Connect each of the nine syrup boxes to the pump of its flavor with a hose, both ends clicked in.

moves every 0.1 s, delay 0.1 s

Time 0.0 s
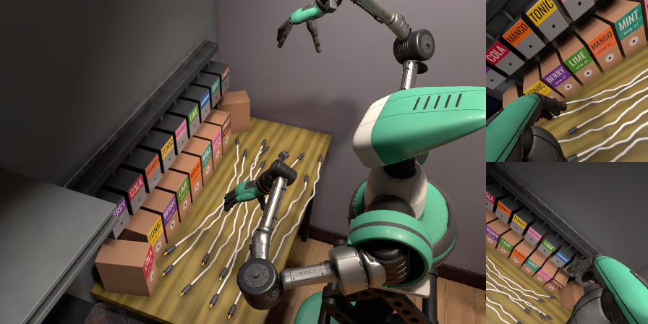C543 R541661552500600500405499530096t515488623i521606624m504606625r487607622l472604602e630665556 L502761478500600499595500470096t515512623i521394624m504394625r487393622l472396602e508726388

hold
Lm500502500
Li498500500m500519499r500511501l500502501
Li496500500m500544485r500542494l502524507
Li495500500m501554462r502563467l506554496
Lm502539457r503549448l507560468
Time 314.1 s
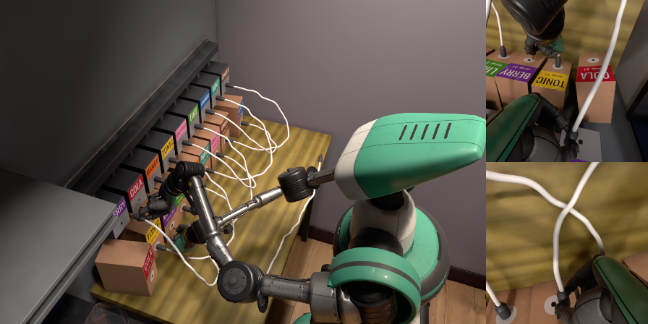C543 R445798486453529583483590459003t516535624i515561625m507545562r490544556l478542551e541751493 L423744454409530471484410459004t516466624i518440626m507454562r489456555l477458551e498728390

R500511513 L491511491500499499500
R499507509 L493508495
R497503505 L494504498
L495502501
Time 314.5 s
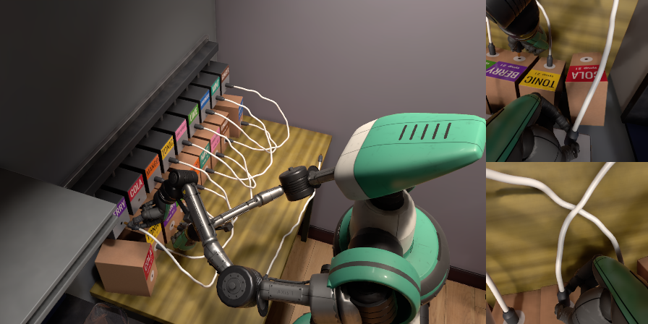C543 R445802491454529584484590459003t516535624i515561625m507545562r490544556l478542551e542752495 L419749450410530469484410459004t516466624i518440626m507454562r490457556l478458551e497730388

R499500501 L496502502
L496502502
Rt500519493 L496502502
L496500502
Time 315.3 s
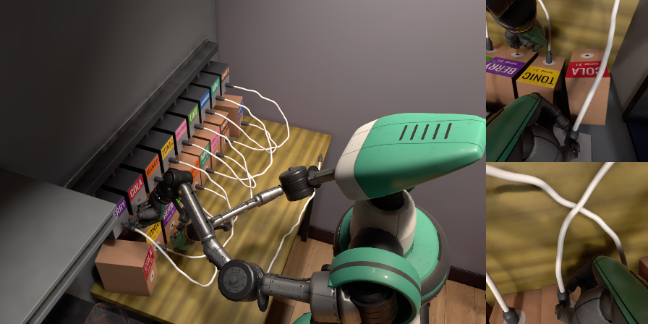C543 R444803491453529584483590459003t516535624i515561625m507545562r490544556l478542551e542752495 L416750451410530469484410459004t517466624i518440626m507454562r490457556l478458551e498728391

Lt503471487i506530486
Lt503468484i507533483
Lt504465482i508536480
Lt504462479i509540476
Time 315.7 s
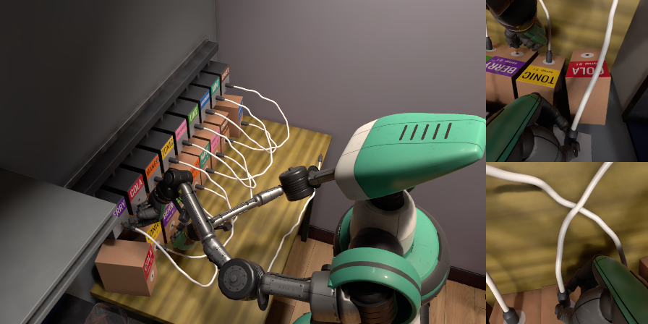C543 R444803491453529584483590459003t516535624i515561625m507545562r490544556l478542551e542752495 L416750451410530468485410459003t518465624i516440626m507454562r490457556l478458551e498728392

L496497501
R499500500 L493497502501499500500
R498500500 L490496502504499499500t503464480
R497501501 L489497502509500497500
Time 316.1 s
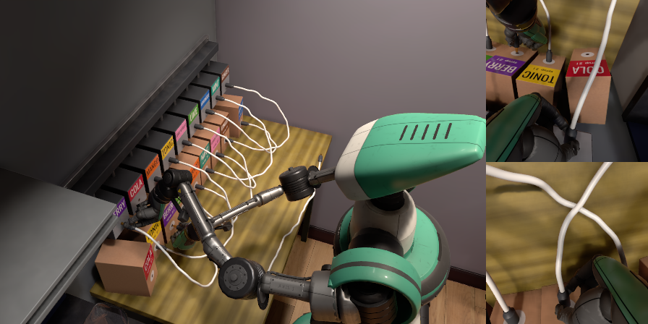C543 R444803491453529584483590459003t516535624i515561625m507545562r490544556l478542551e542752495 L415750451410530468485410459002t518464623i515439626m507454563r490457556l478458551e498727393

R496502502 L487496501512500496500
R494504502 L485497501515500496500
R494504503 L484497501516500496500
R494502503500500499500 L485498501516500495500
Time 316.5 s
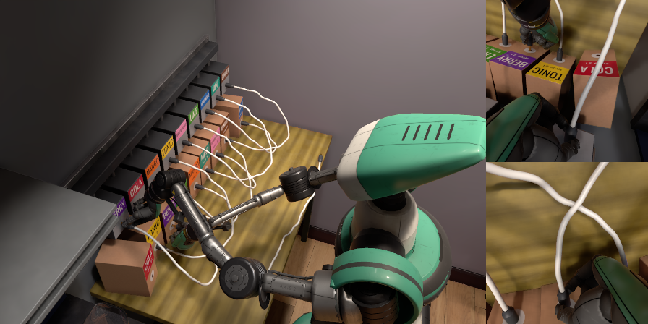C543 R443803492453529584483590459003t516535624i515561625m507545562r490544556l478542551e541751493 L414749452413540472479418446001t520462622i516438626m507454563r490457556l478458551e498727392

R494501503 L486498501514500496500
R493500502 L488499501511500497500
Rt500521492i504478491 L493500500507500499500
Rt500525490i505474489 L498501500
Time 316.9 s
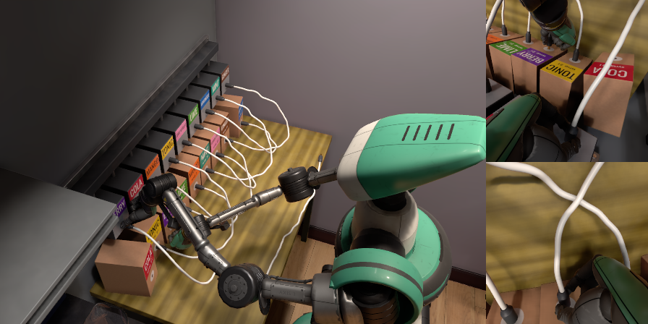C543 R442803492454529584484590459003t516535624i515561625m507545562r490544556l478542551e540750492 L413749452416551481474431433001t521462622i516437626m507454563r490457556l478458551e497728388

Rt501529487i506470486 L501501500
Rt502533485i507467483
R498500502t503536482i508464480
Rt503539479i508461477
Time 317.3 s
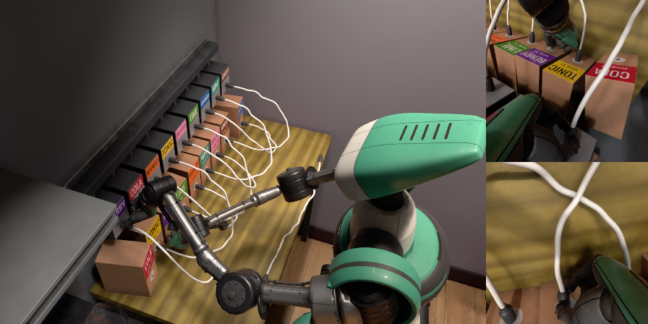C543 R441803493454530584484590459003t516535624i515560625m507545562r490544556l478542551e539750492 L413749451416551482474433431001t520462622i515438626m507454563r490457556l478458551e497730386

hold
R498500501 Lt501473487i507534484
R495499502i508460476 L500500501t500490497i502512497
R492499504499499499500 Lt500501500i500499500
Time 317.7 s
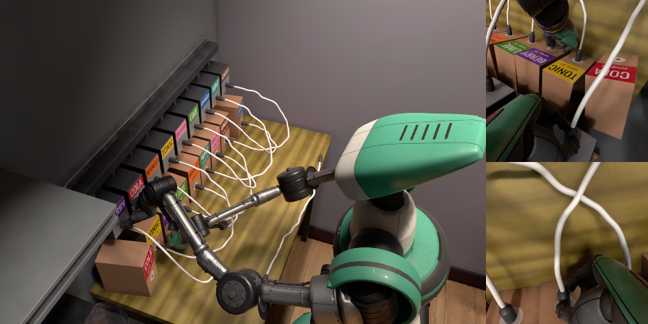C543 R441803493454529584484590459002t515536624i516561625m507545562r490544556l478542551e539750492 L413749451416551482474433431002t519463622i515438626m507454563r490457556l478458551e497730386

R491498505 Li500499500
R490498507498500501500 L500500501t500501499i500498499
R488497508494500503500 L501498504t500501499
R487497510490500505500 L502495505t500506500i500496499m500500502r500501501l500501501
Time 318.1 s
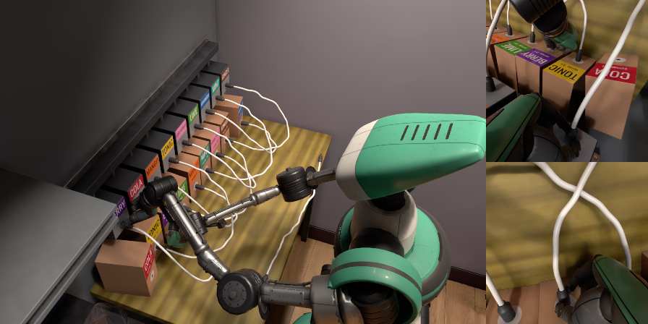C543 R440803493454531583485589458002t516536623i516561625m507545562r490544556l478542551e538749491 L413749451416551482474433431006t519465623i515435626m507454563r490457556l478458551e497730386

R487497510487500506500 L502496505t498509501i500496500m500502506r500500503l501502504
R489497510486500507500t505538479 Lt497507501i500498500m500501506r500501504l501501503
R488498511485499507500 L498501501t497504501m500500506r501503505l501501505
R488498511485499507500 Lt498501501m500500505r500502504
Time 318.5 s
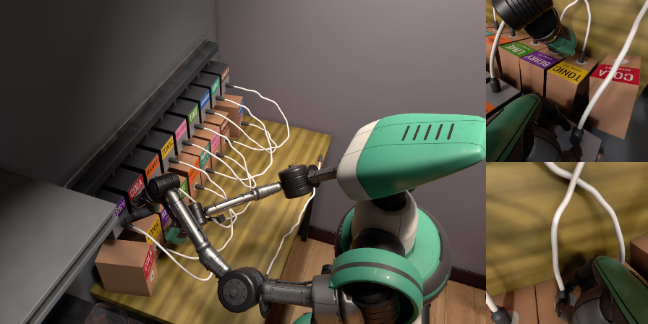C543 R438802495452541577479580444001t517537623i517562626m507545562r490544556l478542551e540749495 L415747453416551482474433431015t518473623i515431625m507456568r490458559l478460554e497729387

R488498510488500506500 Lm500501504r500502503l500500503
R490499509492500505500t502529486i504467484 Lt499500500m499501503r500500502l500500502
R495500505496500504500t500510496i500488496 Lt499500500r500500502
R499502502t500499500i500501500
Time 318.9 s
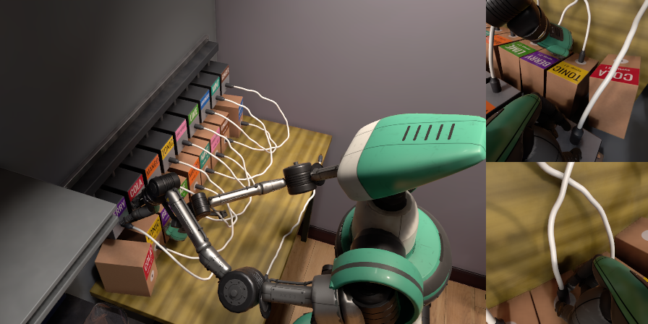C543 R438802495449551570475569432001t518537623i518562626m507545562r490544556l478542551e544752500 L415747453416551482474433431016t516475624i515431625m507456573r490461563l478460558e497729387

R501502500t500499500i500501500 Lr500500502
R502501499t500499500i500502500 Ll501501501
R501498497t500499500i500502500
R501495494t500494500i500505500m500499502r500499501l500499501 Lr500499500
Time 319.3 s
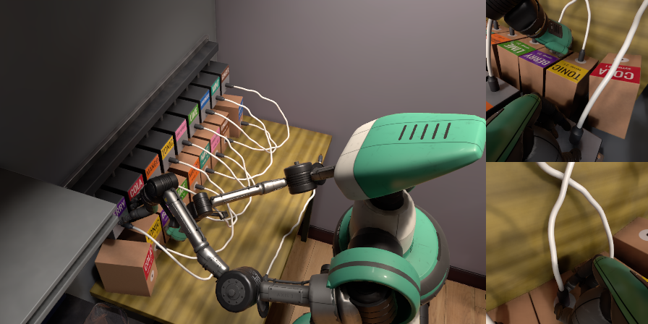C543 R438802494448551569474567430005t517534623i517564626m507545562r490544556l478542551e546753502 L414747453416551482474433431016t515475624i515431625m506457574r490460566l478460559e497729387

Rt499491501i499505500m500499506r500499502l501497503
Rt498492501i498503500m500498507r500499505l500499504
R500499500t498496501i498500500m499499507r500497505l500499503
Rm499500505r500498506l501500505
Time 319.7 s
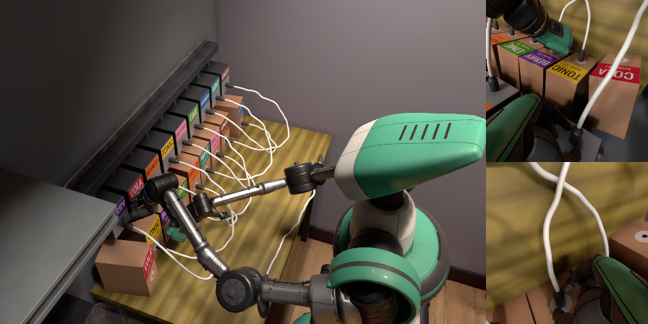C543 R438801493448551569473567431015t516526624i516569626m507543568r490542558l478540553e546753502 L414747453416551482474433431016t515475624i515431625m506457574r490460566l479461560e497729387

Rr500499505
Rm500500502l501500504
Rm500501502r500500502l500500502
L501499501
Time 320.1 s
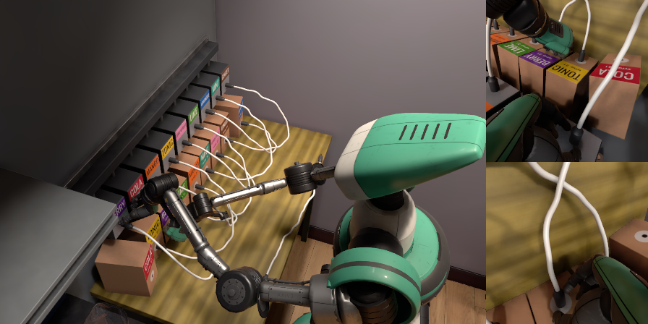C543 R438801493448551569473567431016t515525625i515569626m506543573r490540565l479539559e546753502 L414747453416551482474433431016t515475624i515431625m506457574r490460566l479461560e497729387

hold
hold
hold
L505502496501501501500t500501500i500499500
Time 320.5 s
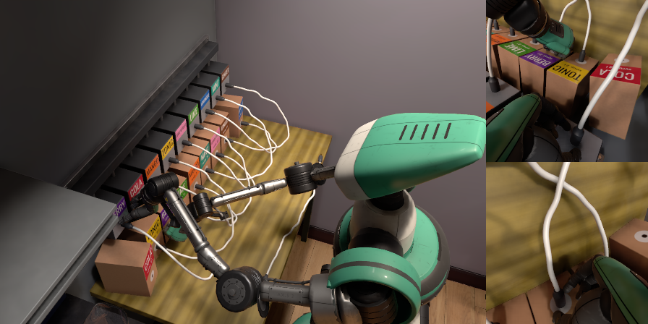C543 R438801493448551569473567430016t515525625i515569626m506544574r490540566l479539559e546753502 L414747453416551482474433431016t515475624i515431625m506457574r490460566l479461560e497729387

L510504492501502501500
L512506490501502501500
L511504492500502501500
L507503495
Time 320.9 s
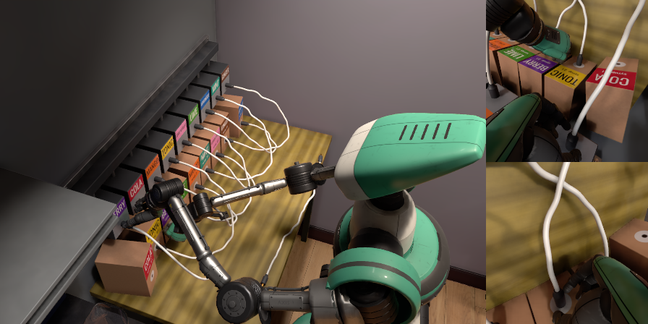C543 R438801493448551569473567430016t515525625i515569626m506544574r490540566l479539559e546753502 L418749451415550485473433430017t515476624i515430625m506457574r490460566l479461560e497734382

hold
hold
Lt500498500i499502500
Lt500495500i500505500
Li500505500
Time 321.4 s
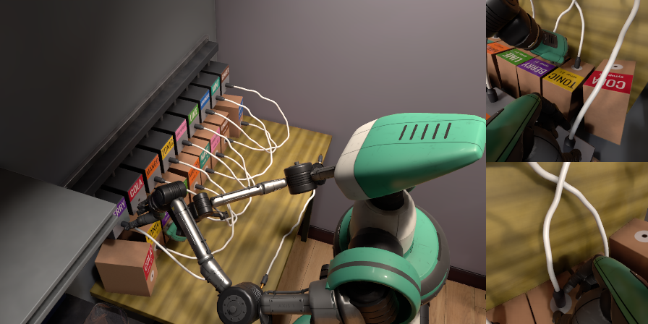C543 R438801493448551569473567430016t515525625i515569626m506544574r490540566l479539559e546753502 L419750450414550485473433431017t515475624i515431625m506457574r490460566l479461560e498735380

Lt500496500i500505500
Lt500496500i500505500
Li500505500
Lt500496500i501506500
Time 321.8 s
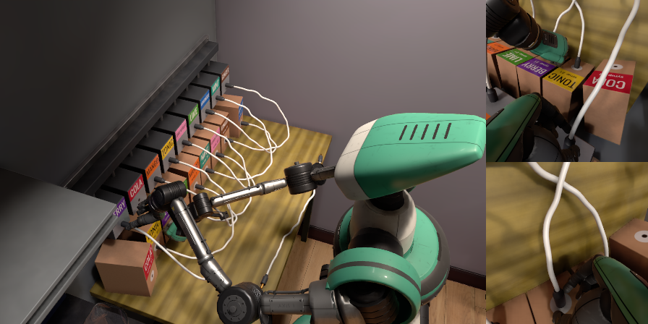C543 R438801493448551569473567431016t515525625i515569626m506544574r490540566l479539559e546753502 L419749450414550485473433431008t515470624i515437626m506457574r490460566l479461560e498735380

Lt500496500i501506500
Lt500496500i500501500
L500500500t500494498i501508497
Lt501485494i502517493m500500498r500500498l500500498
Lt501488496i502514495m501500497r500500497
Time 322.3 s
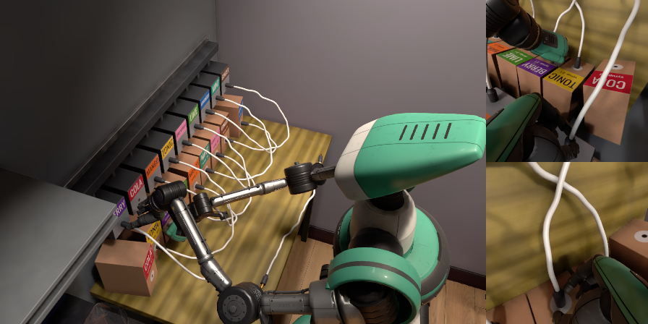C543 R438801493448551569473567431016t515525625i515569626m506544574r490540566l479539559e546753502 L419749450414550485473433431002t515466624i516441626m506457574r490460566l479461560e498735380

Lt501488496i503514495m501500497r500500497l500500497
Lt501487496i503515495m500500497r500500497
Lt501485495i502516494m500500497r500500497l501499498
Lt501484494i502517493m500500497r500500497l501499498
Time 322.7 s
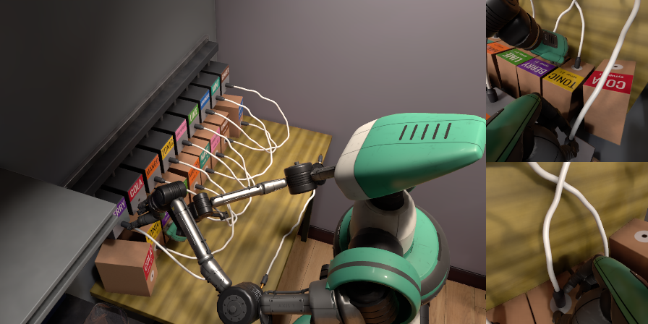C543 R438801493448551569473567430016t515525625i515569626m506544574r490540566l479539559e546753502 L419750450414550485473433431000t516465624i517444625m507456570r490460562l479461556e498735380

Lt501482494i503518493m500500497r500500497l501499498
Lt502481493i504519492m500500497l500500498
Lm500500497r500499498l500500498
Lt501480492i498520490m500500497r500499498l500499498
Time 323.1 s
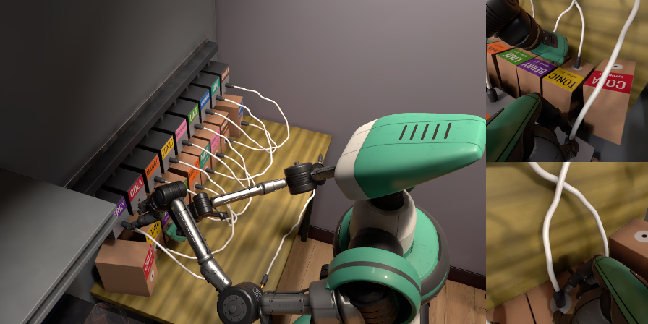C543 R438801493448551569473567431016t515525625i515569626m506544574r490540566l479539559e546753502 L419750450414550485473433431000t516464624i522445625m506456566r490460559l479460554e498735380

Lt502480492i493514493m500499498
Lt503479492i496516492r499499499l500499499
Lt505478491i501520490m500499500
L497498503t506476490i504522489m500500501
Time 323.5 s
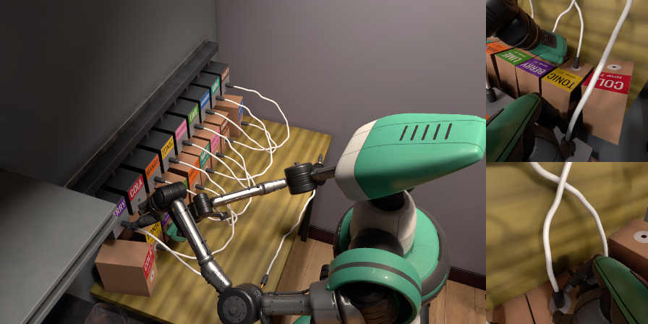C543 R438801492448550569473567431016t515525625i515569626m506544574r490540566l479539559e546753502 L419750449415550485473433431000t512462623i517448624m507456563r490459557l479459552e498736380

L495496503498501501500t504476490i504522489r500499501l500500501
L493495504494501503500t503478490i504521489m500500501
L491495506490500505500t502477489i504522488m500500501r500500501
L490496507488500506500t502477489i504523487
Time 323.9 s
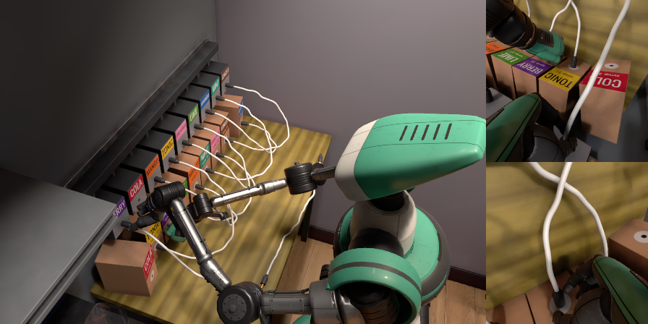C543 R438801492448550569473567431016t515525625i515569626m506544574r490540566l479539559e546753502 L418750449414548483474430434000t517457622i518451623m507455564r490458558l478459552e497734381

L489496507486501507500t501477488
L491496508485501507500t500477488i505525485
L494495509486501507500t498477488i505526484
L496494509489501506500t498477488i506528483r500499499
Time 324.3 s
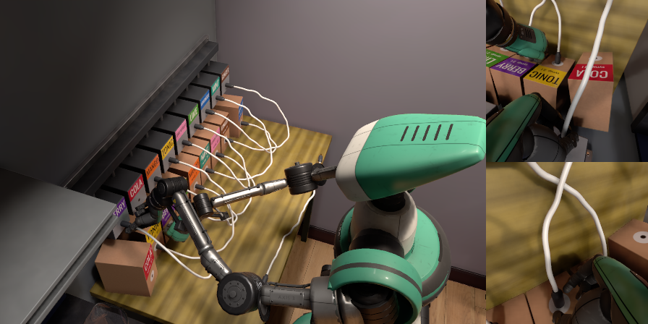C543 R438801492448550569473567431016t515525625i515569626m506544574r490540566l479539559e546753502 L415751448411538474479417449000t522454621i518451624m507455565r490458558l478459553e497730386

L499494508492501505500
L505495507t495487493i503518490m500500502r500500501l501501501
L510495507t492506501i500498499m500501505r500502504l500500502
L511495506t491520504i498484501m500500506r500502507l500501503
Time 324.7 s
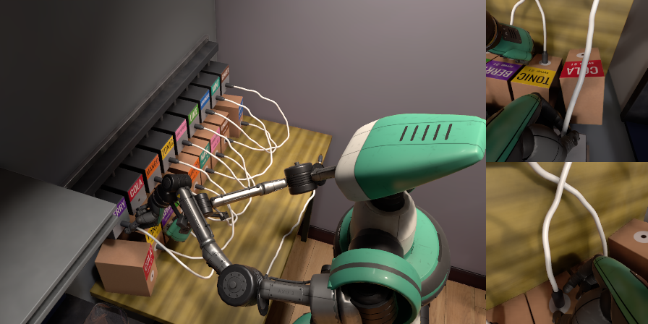C543 R438801492448550569473567431016t515525625i515569626m506544574r490540566l479539559e546753502 L415751448409530470484410460000t524453621i517449624m507456566r490458558l478459553e498729389

L511496506t492520504i498484501m500500506
L509495508t494516502i498486500m500501504r500500504l500501502
L506496507i499494500m500500502r500500502l500500502
L503497504t499502500i499499500m500500501
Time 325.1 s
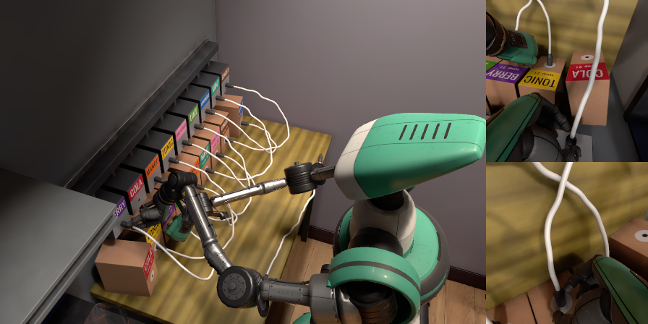C543 R438801493448550569473567431016t515525625i515569626m506544574r490540566l479539559e546753502 L419749451409529471484410459014t516473625i515432625m507456573r490460565l478460556e498730389

Li500501500l501500502
Lt500499500
L500499500i500501500
Ll500501501
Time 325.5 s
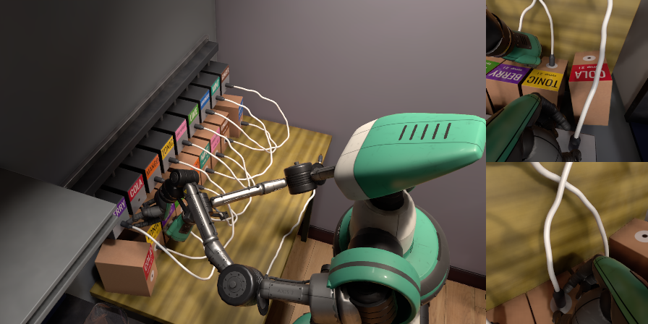C543 R438801493448551569473567431016t515525625i515569626m506544574r490540566l479539559e546753502 L419749452409529471484410459016t515475625i515431625m507456574r490460566l479460559e498730389

hold
L500501498t500501500
L499503495
L498503494t500495500i500505500
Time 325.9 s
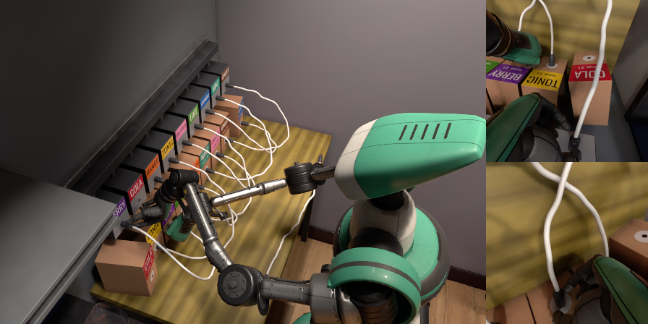C543 R438801493448551569473567430016t515525625i515569626m506544574r490540566l479539559e546753502 L419749451409529471484410459017t515475625i515431625m507456574r490460566l478461559e498730389

hold
Lt500495500i500505500
L500500501t500495500i500505500
Lt500496500i501505500
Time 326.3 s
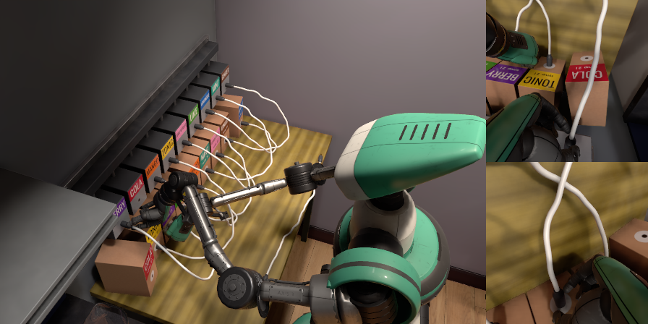C543 R438801493448551569473567430016t515525625i515569626m506544574r490540566l479539559e546753502 L419750450409529471484410459009t515470625i515436626m507456574r490460566l478461559e498731388

Lt500495500i501506500
Lt500495500i501505500
Lt500500499
Lt501492497i501508497m500500499r500500499l501500499
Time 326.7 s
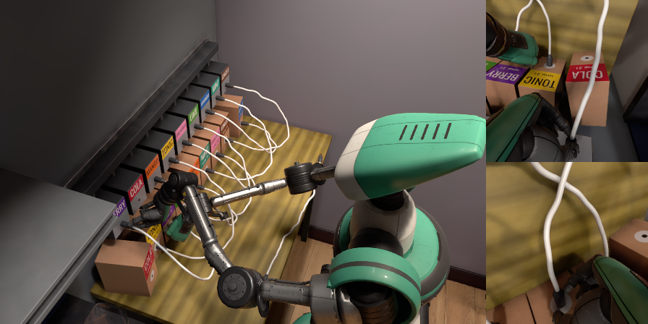C543 R438801493448551569473567431016t515525625i515569626m506544574r490540566l479539559e546753502 L419750450409529471484410459003t515466625i516441626m507456574r490460566l478461559e498731388

Lm500500498r500500498
Lt500491498i501508497m500500497l500499498
Lt500490498i501509497m500500497r500500497
L498499499t501489497i502510497m500500497l500500498
L495498500501500499500i502512496m500500497r500500497l500500498
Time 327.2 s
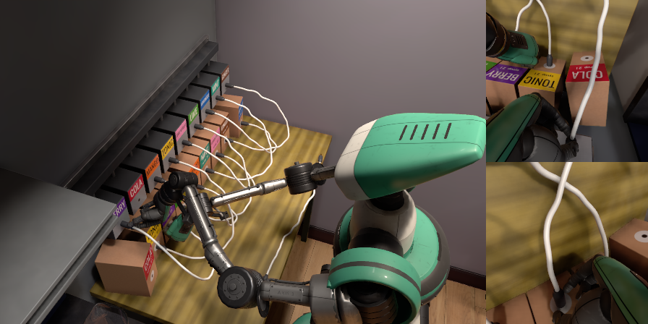C543 R438801493448551569473567431016t515525625i515569626m506544574r490540566l479539559e546753502 L419750450409529471484410459000t515464624i516443625m507456571r490460563l478460557e498731388

L491498500504500498500t501488496i502513495m500500497l500499498
L488498501508500497500t500487496i502514495r500499498l500499498
L485498501512500496500t500486495i502515494
L482498500515500495500t499491497i501510497
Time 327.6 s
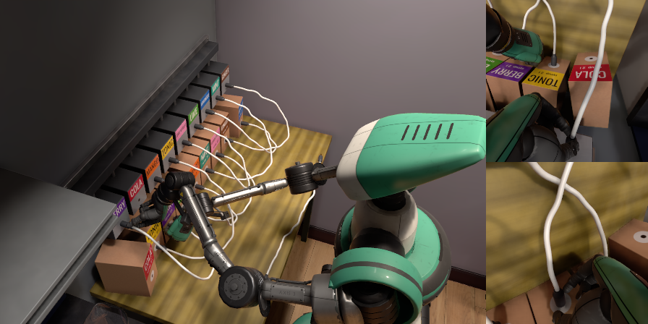C543 R439800493447550569473567431016t515525625i515569626m506544574r490540566l479539559e546753502 L418749451410535473481414453000t517464624i517442625m507456567r490459560l478459555e498730388

L481498500516500495500t499494498i501508498m500500501r500500501l501501501
L480499500516500495500m500500502r500500502
L481500501514500496500l501501502
L482501500511500498500m500500502
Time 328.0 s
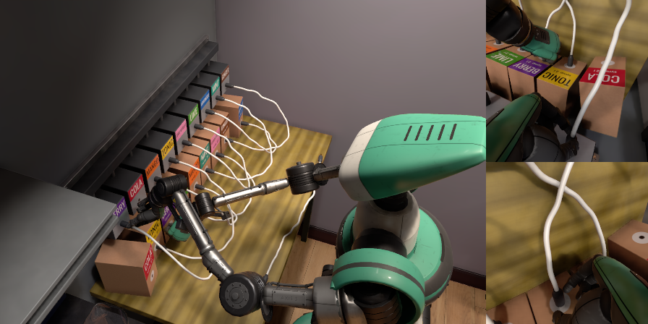C543 R439800492447550569473567431016t515525625i515569626m506544574r490540566l479539559e546753502 L418748450414547481474427437000t517463623i518441626m507456569r490459561l479460555e497731385

L487502500507500499500t499496499i500508497r500500501l500500501
L495503499t498502500i499501499m500500503r500500502l500500502
L499503499502500501500t498509501i498494500m499500504r500501503
L501503499t498511501i498491500r500500502l500500502
